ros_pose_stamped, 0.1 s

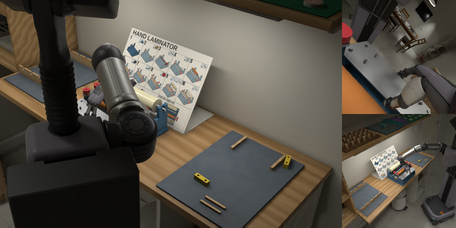R 537 -145 956, 0 0 -100, -51 86 0, 63, tips 13 4 105, 19 80 107, 5 79 105, -8 36 47. Base. Camera -731 27 1779, 80 -27 -54, -31 -95 2
pose: {position: {x: 0.5372, y: -0.1446, z: 0.9560}, orientation: {x: 0.267, y: -0.964, z: 0.002, w: 0.001}}
gripper: {position: 0.0633}
thumb: {thumb_x: 0.0125, thumb_y: 0.0038, thumb_z: 0.1049}
index: {index_x: 0.0194, index_y: 0.0805, index_z: 0.1069}
middle: {middle_x: 0.0052, middle_y: 0.0789, middle_z: 0.1054}
ring: {ring_x: -0.0082, ring_y: 0.0358, ring_z: 0.0471}
base: {forward: 0.0000, left: 0.0000, turn_left: 0.000}

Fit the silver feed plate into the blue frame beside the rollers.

pose: {position: {x: 0.5371, y: -0.1444, z: 0.9541}, orientation: {x: 0.267, y: -0.964, z: 0.002, w: 0.001}}
gripper: {position: 0.0484}
thumb: {thumb_x: 0.0122, thumb_y: 0.0238, thumb_z: 0.1037}
index: {index_x: 0.0193, index_y: 0.0756, index_z: 0.1079}
middle: {middle_x: 0.0051, middle_y: 0.0654, middle_z: 0.1043}
ring: {ring_x: -0.0082, ring_y: 0.0358, ring_z: 0.0470}
base: {forward: 0.0002, left: 0.0001, turn_left: 0.000}
